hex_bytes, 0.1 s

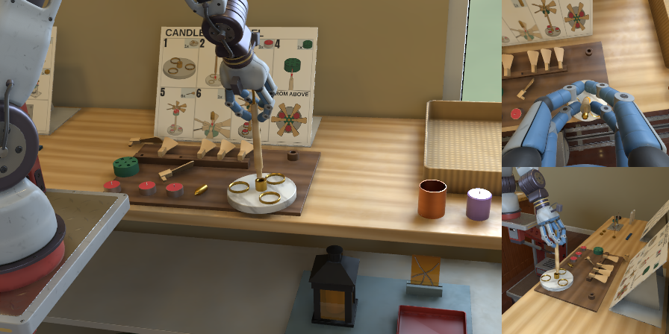R -22 522 1287, 17 88 44, 94 -1 -35, 0, tips 18 -7 146, 18 6 146, -18 13 147, -18 -13 147. Base. Camera 731, -3 45 89, 100 7 0

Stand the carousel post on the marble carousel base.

7F380B80A800800800FFF800800800800800800800800800800800800800800800
